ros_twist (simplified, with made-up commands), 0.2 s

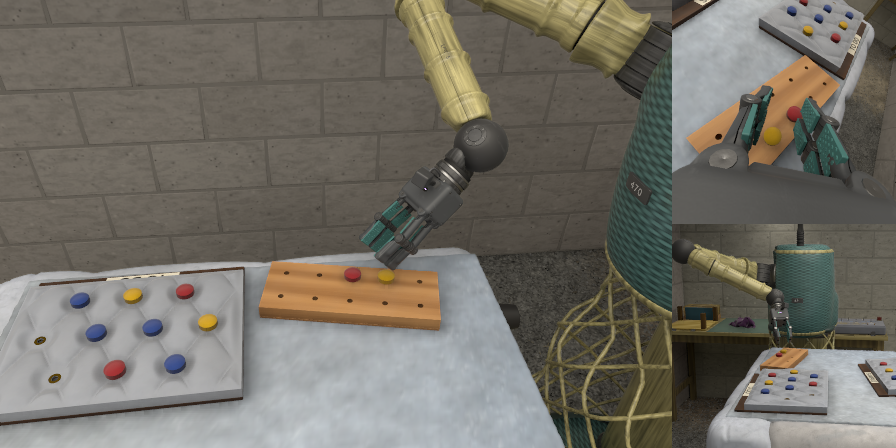R 607 -16 102, 71 27 -64, 36 -93 0, 40. Camera 750 689 681, -7 -80 -60, -100 9 0

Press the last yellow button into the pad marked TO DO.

twist: {linear: {x: -0.015, y: 0.000, z: -0.006}, angular: {x: 0.00, y: 0.00, z: 0.00}}
gripper: {position: 0.040}
